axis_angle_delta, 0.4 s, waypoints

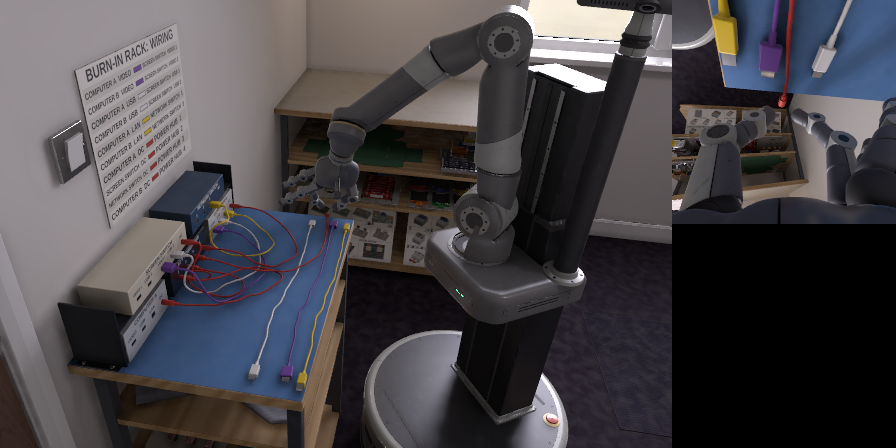R 318 -329 32, 1 -36 -93, 91 -38 16, 21, tips 0 -24 176, 30 124 157, 0 21 178, -30 125 157. Base. Camera 811 855 756, -34 -78 -52, -92 38 3

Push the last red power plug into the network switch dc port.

position: 0.5 0.4 -2.5; rotation: 0.89 -0.46 0.02 1.1; gripper: 2.2; thumb: 0.0 -0.1 0.0; index: 0.0 0.1 0.0; middle: 0.0 0.0 0.0; ring: 0.0 0.0 0.0
base: 0.0 0.0 0.0
